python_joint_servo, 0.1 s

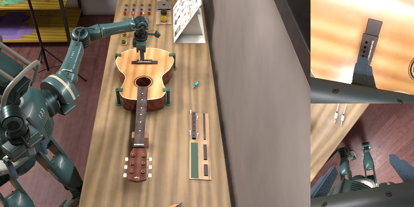R joints 155 34 -111 99 -36 101 -119, 324 -139 1152, 0 0 -100, 0 -100 0, 110. L joints 64 125 -74 69 -75 90 -18, 62 750 923, -1 1 -100, 59 -81 -2, 0. Torso joints 271. Base. Camera 1122 -474 2132, -45 56 -69, 79 61 -2
right.servo_j([2.700, 0.594, -1.933, 1.730, -0.632, 1.770, -2.083])
right.gripper.move(0.110)
left.servo_j([1.111, 2.189, -1.286, 1.202, -1.309, 1.575, -0.321])
left.gripper.move(0.000)
torso.move(0.271)
base.move(0.000, 0.000, 0.000)

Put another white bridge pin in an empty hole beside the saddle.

left.servo_j([1.088, 2.184, -1.253, 1.197, -1.305, 1.591, -0.278])
left.gripper.move(0.017)
